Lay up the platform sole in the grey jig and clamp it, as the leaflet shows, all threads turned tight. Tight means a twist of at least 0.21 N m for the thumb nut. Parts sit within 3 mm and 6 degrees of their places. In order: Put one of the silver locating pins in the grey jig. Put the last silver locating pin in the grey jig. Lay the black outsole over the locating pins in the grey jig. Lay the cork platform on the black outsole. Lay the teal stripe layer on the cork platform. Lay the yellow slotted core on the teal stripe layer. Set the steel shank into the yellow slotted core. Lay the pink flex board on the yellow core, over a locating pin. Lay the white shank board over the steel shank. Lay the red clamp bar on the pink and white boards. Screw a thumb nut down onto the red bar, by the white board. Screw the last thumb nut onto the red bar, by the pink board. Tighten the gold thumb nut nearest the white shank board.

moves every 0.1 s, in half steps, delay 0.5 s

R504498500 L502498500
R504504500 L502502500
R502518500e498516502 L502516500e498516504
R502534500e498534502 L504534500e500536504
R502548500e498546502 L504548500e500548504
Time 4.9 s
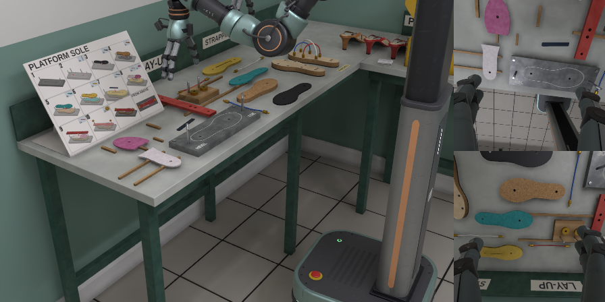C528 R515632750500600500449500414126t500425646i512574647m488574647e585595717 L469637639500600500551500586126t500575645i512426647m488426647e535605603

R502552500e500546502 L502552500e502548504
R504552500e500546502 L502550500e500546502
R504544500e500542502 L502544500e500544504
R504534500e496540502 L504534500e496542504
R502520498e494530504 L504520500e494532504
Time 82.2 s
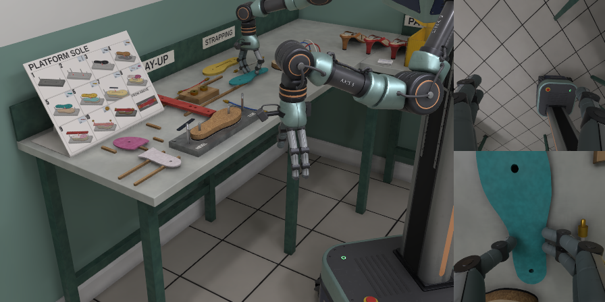C528 R525691783507600493425510565035t500474645i512525646m488525646e584603749 L539654531500600500479500598126t500575645i512426647m488426647e611622549

R470436395500416502500
R465464387500406502500
R461484381500400502500
R463494383500402504500
R465498383500402504500
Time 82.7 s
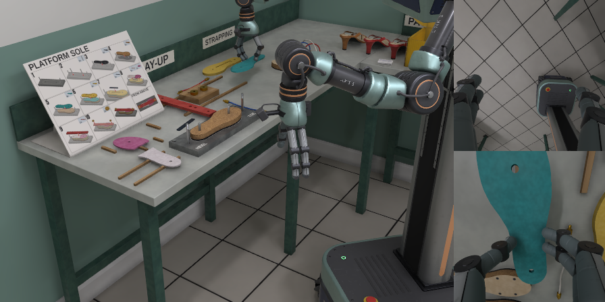C528 R523674777508600496413509548035t500474645i512525646m488526646e593599757 L539654531500600500479500598126t500575645i512426647m488426647e612622549

R465496385498402504500
R465496383498400502500
R465498385498402502500
R465500385498402502500
R465498385496402502500
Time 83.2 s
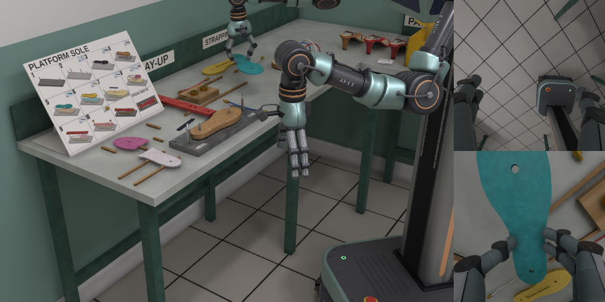C528 R514667748506600502406507467035t500474645i512525646m488526646e591607749 L538654531500600500479500598126t500575645i512426647m488426647e611622549

R465498383496400502500
R465498387498402502500
R465498387498402502500
R463496387496400502500
R466498395496408500500
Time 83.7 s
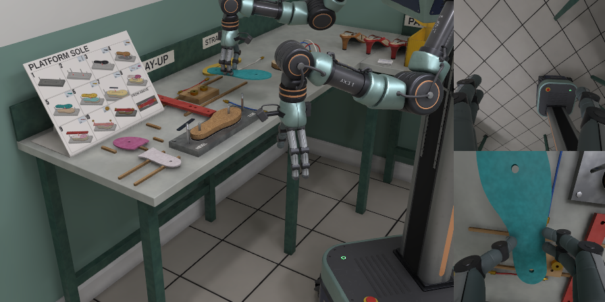C528 R504667718501600504465504406035t500474645i512525646m488526647e583619727 L539654531500600500479500598126t500575645i512426647m488426647e612622549

R472498409498420500500
R481498438498444500500
R491498466500468500500
R498498490500486500500
hold
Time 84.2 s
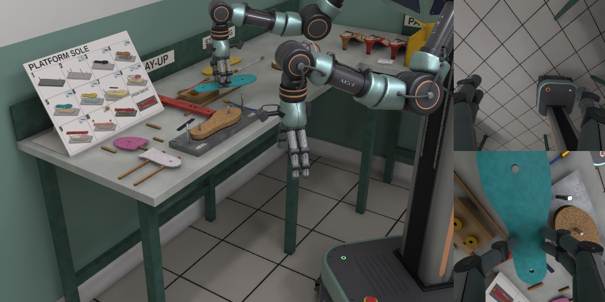C528 R494667689498600500550501413035t500474645i512525646m488526647e574621702 L539654531500600500479500598126t500575645i512426647m488426647e612622549

hold
hold
hold
hold
hold
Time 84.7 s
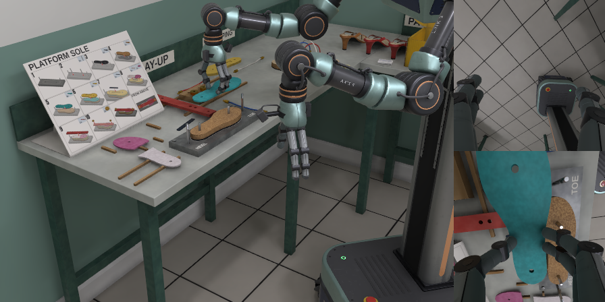C528 R491667677499600499577500436035t500474645i512525646m488526647e570618691 L539654531500600500479500598126t500575645i512426647m488426647e612622549

R502498502
hold
R502498502
R502498502
hold
R502498496
R502498488
R501498464
R500498430
R498498402498500498500
R499498386
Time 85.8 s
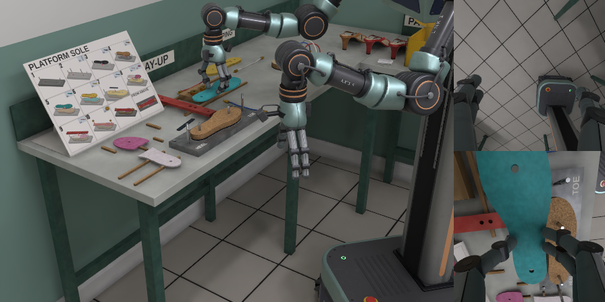C528 R491667677499600499577500436035t500474645i512525646m488526647e570618691 L539654531500600500479500598126t500575645i512426647m488426647e612622549

R500504400
R502518428
R501528464
R502532488
R502524500
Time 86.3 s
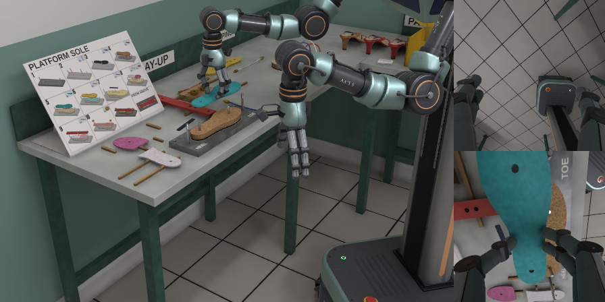C528 R490667664500600499577499436035t500474645i512525646m488526647e568616682 L539654531500600500479500598126t500575645i512426647m488426647e612622549

R502510502
hold
hold
hold
R504500502
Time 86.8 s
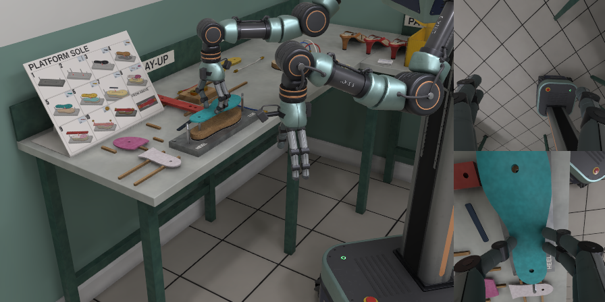C528 R490673648500600499577499436035t500474645i512525646m488526647e566611672 L539654531500600500479500598126t500575645i512426647m488426647e612622549

R504502502500500498500
R502504502
R502504502
R502506502
R504508502
R502504502
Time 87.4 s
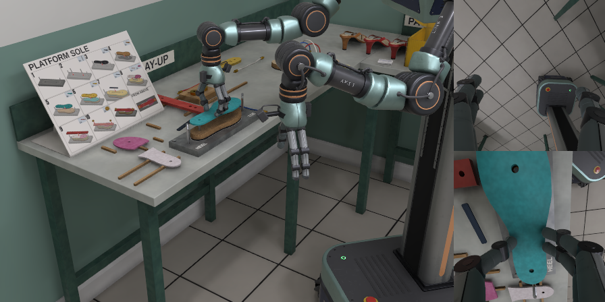C528 R490674648500600498577499436035t500474645i512525646m488526647e566611673 L539654531500600500479500598126t500575645i512426647m488426647e612622549

R504502502
hold
hold
hold
R502508500500502500500
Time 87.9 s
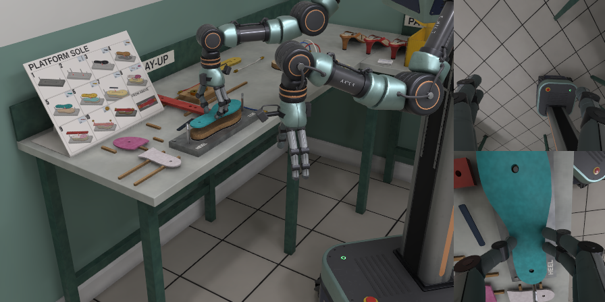C528 R490676648501600498577498436035t500474645i512525646m488526647e566610673 L539654531500600500479500598126t500575645i512426647m488426647e612622549

R502518500
R502522500
R502518502500500502500
R502508502
hold
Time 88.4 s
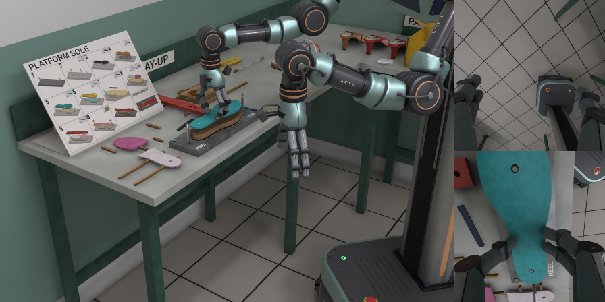C528 R490677648501600498577498436035t500474645i512525646m488526647e566610673 L539654531500600500479500598126t500575645i512426647m488426647e612622549

hold
hold
Rt500511497i500492498m500492498
Rt500502499i500499499m500499499
Rt500495500i500504500m500504500
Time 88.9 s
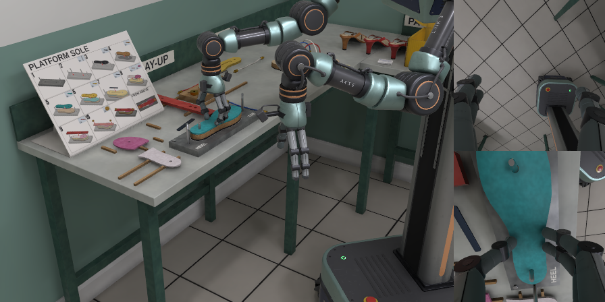C528 R490682648500600499576499435035t500474645i512525646m488526647e565610673 L539654531500600500479500598126t500575645i512426647m488426647e612622549

Rt500494500i500505500m500505500
Rt500494501i500505501
Ri500503500
Rt500499500i500501500
R502494502
R502484502
R504470504
R506446512500508500500
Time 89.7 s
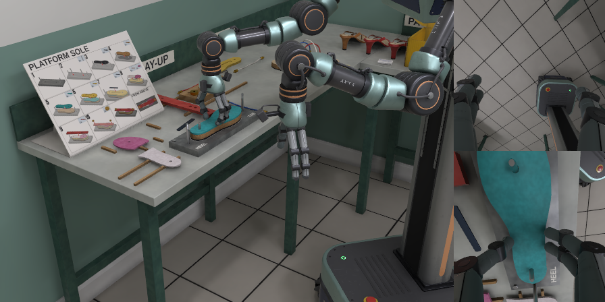C528 R490681648500600499576499435043t500469645i512529647m488530646e565610673 L539654531500600500479500598126t500575645i512426647m488426647e612622549

R509426526500518500500
R517434560500542500500
R528464595500564498500
R533486623498582498500
R535496635500590500500
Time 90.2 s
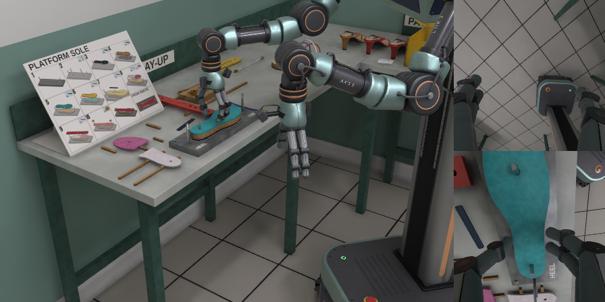C528 R490678648500600499576499435045t500468645i512530647m488530646e566610673 L539654531500600500479500598126t500575645i512426647m488426647e612622549

R535500637500592500500
R537500637500596498500
R535498635500596498500
R537498637500596500500
R535498635500594500500
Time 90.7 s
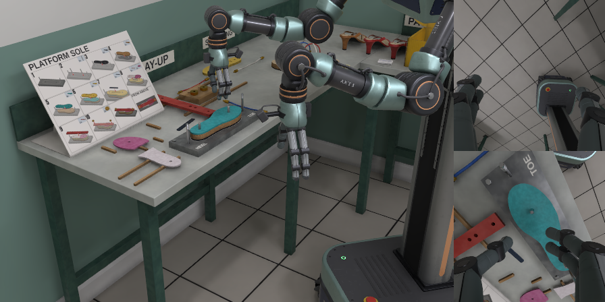C528 R495667669500600498536498407045t500468645i512530647m488530646e572619684 L539654531500600500479500598126t500575645i512426647m488426647e612622549

R537498635500594500500
R537498637500596500500
R537498633500596500500
R537498635498596500500
R537498635498596500500
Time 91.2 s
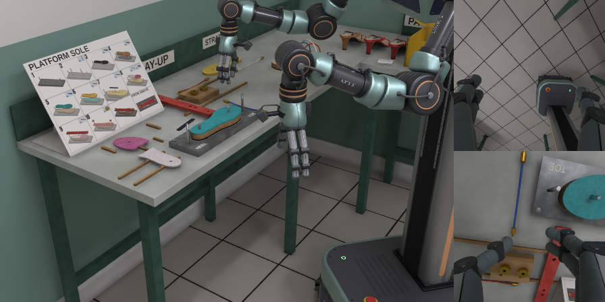C528 R504667703498600499455498411045t500468645i512530647m488530646e581624713 L539654531500600500479500598126t500575645i512426647m488426647e612622549

R537498635500596500500
R535498633500594500500
R535498633500594500500
R537498633500594500500
R533498621500586500500
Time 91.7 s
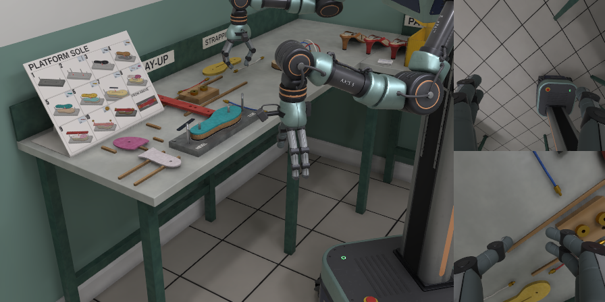C528 R512667738498600500403498475045t500468645i512530647m488530646e592613744 L539654531500600500479500598126t500575645i512426647m488426647e612622549

R531496611500578500500
R522496575502554500500
R515496540502530500500
R506498512
hold
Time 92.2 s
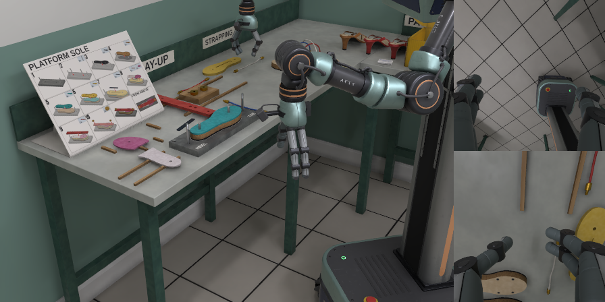C528 R520667773499600501416499555045t500468645i512530647m488530646e599594762 L539654531500600500479500598126t500575645i512426647m488426647e612622549

R502498496500500500500
hold
B500499500
B498493503
B493482510
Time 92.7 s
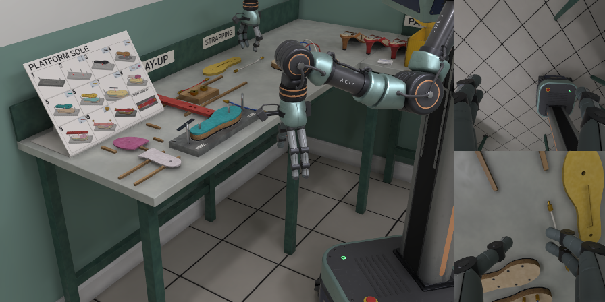C528 R524667787499600501440498580045t500468645i512530647m488530646e599589765 L539654531500600500479500598126t500575645i512426647m488426647e611622549

R504498502 B488469518
B484457524
B482447528
B480441531
B479438534
B479439533
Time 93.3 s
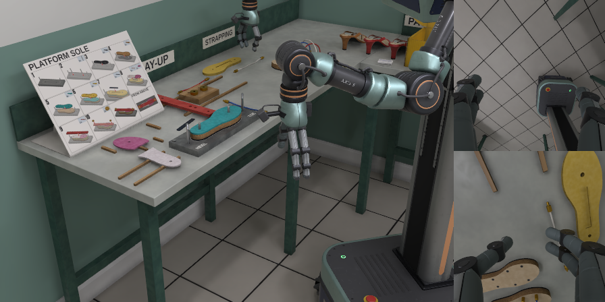C528 R522666787499600502439498579045t500468645i512530647m488530646e598589767 L540655532500600500478500598126t500575645i512426647m488426647e613622551

B480442532
B482447529
B485457524
B489468518
R502494494 B493480511
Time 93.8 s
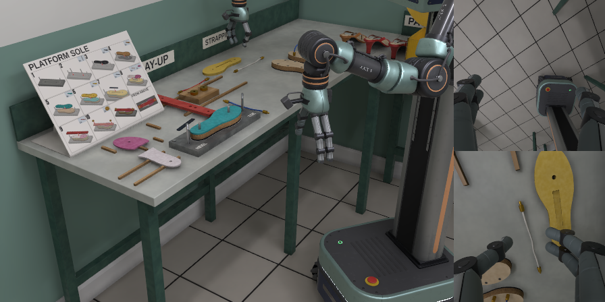C528 R511667803499600501431499572045t500468645i512530647m488530646e588589790 L555654551500600500468500595126t500575645i512426647m488426647e625622576

hold
hold
hold
hold
hold
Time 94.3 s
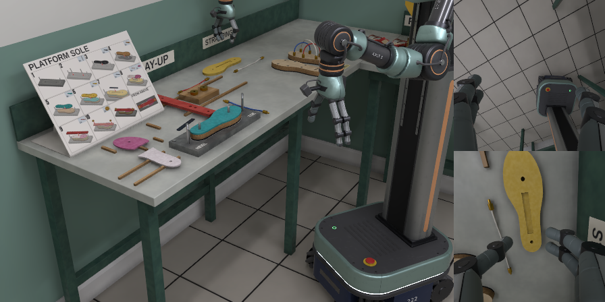C528 R499667816499600501424499565045t500468645i512530647m488530646e577589810 L566654569500600500459500591126t500575645i512426647m488426647e634622601

hold
hold
hold
hold
hold
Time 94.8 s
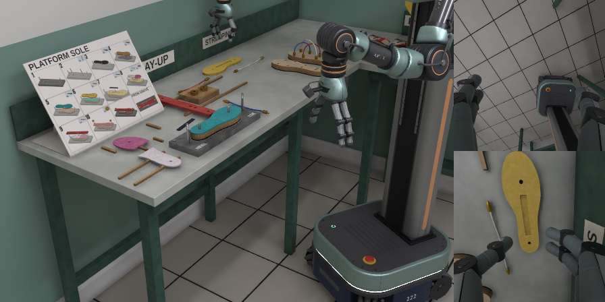C528 R498666815499600501424498565045t500468645i512530647m488530646e576589811 L567654569500600500458500591126t500575645i512426647m488426647e634622602

R504518498t500501500m500499500
R504544498t500503500i500498500m500498500
R506572494500502500500t500500501i500499500m500500501
R504584492t500500501m500501500
R504580494t500499500m500501500
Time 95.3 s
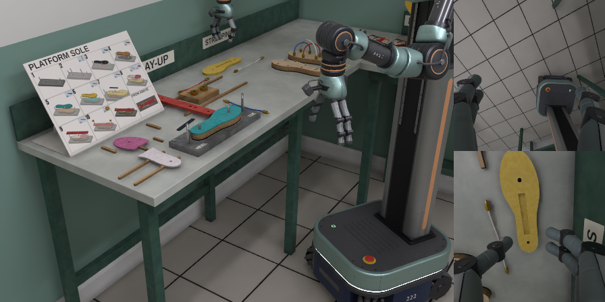C528 R498667816499600501424499565045t500468645i512530647m488530646e576589811 L567654570500600500459500591126t500575645i512426647m488426647e634622603

R502562496
R504540500
R504526500
R504512500500500502500
hold
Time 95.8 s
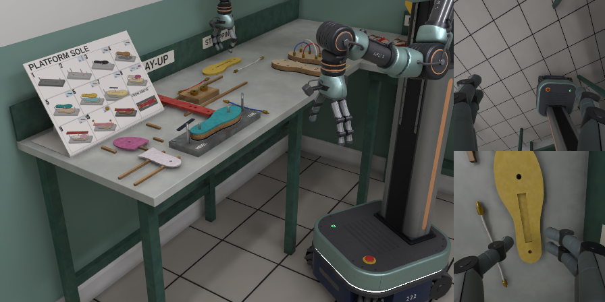C528 R498680816499600501425499566044t500469646i512529647m488530647e574598804 L567654570500600500459500591126t500575645i512426647m488426647e634622603

hold
hold
hold
hold
hold
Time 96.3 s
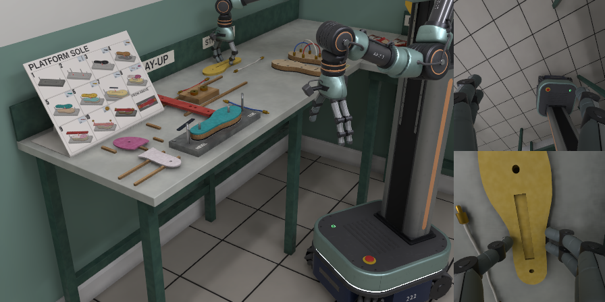C528 R498691815499600501425499566044t500469645i512529647m488530647e572604797 L567654570500600500459500591126t500575645i512426647m488426647e634622603

R504496498
Rt500501500
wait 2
R502498498t500504500i500496500m500496500
R502500498t500505500i500495500m500495500
Rt500505500i500495500m500495500
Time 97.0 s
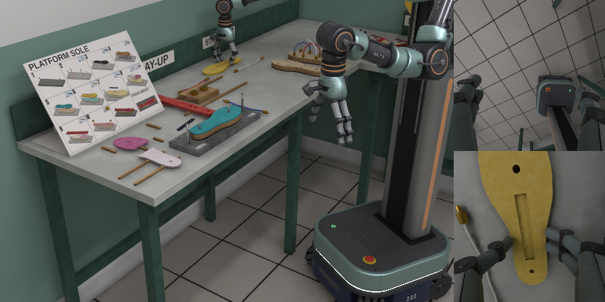C528 R499691815499600501425498566044t500469645i512529647m488530647e572604798 L567654570500600500459500591126t500575645i512426647m488426647e634622603

Rt500505500i500495500m500495500
Rt500505500i500499500m500495500
Rt500505500i500501500m500495500
Rt500504499i500496499m500496499
Rt500510496i500491497m500491497
Rt500516494i500486496m500486496
Rt500518494i500485496m500485496
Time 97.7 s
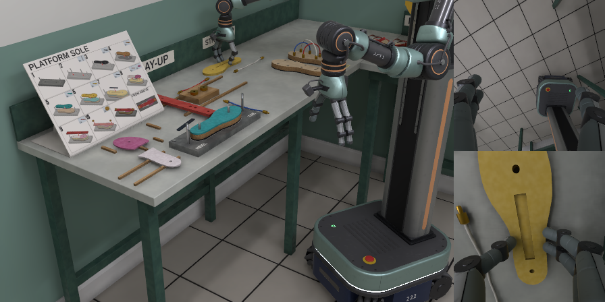C528 R499691815498600501425498566035t500474645i512526647m488526647e572604798 L567654570500600500459500591126t500575645i512426647m488426647e634622603

R504500500t500518494
R502490500
R502474500
R504442492500494500500
R508416480500484500500
R519402452500464500500
R530404425500444500500
R542424401500424500500
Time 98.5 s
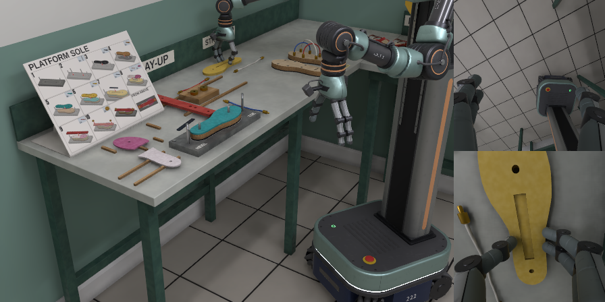C528 R498690815499600501425498566034t500474645i512526647m488526647e572604798 L567654570500600500459500591126t500575645i512426647m488426647e634622603

R551448389498412500500
R559472385498404498500
R565488389498404498500
R570496396498402500500
R574496404498404500500
